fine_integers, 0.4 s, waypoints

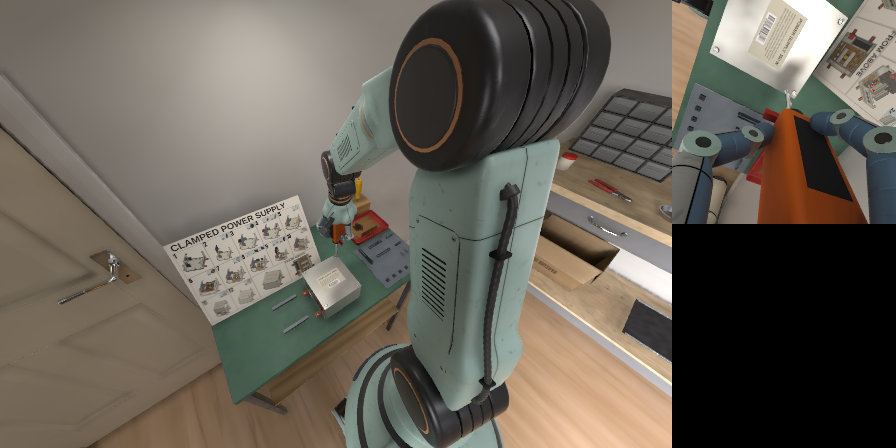R 401 -99 244, 5 -3 -100, 100 0 5, 34, tips 0 -17 145, 29 16 146, -22 12 146. Base. Camera 34 165 769, 56 -39 -73, -57 -82 0
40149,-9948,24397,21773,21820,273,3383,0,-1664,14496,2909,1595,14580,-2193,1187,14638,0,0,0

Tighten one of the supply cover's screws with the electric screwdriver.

41969,-10297,23494,21766,21815,295,1887,-100,536,13296,-1294,-201,12078,2001,-525,11637,2,-1,0
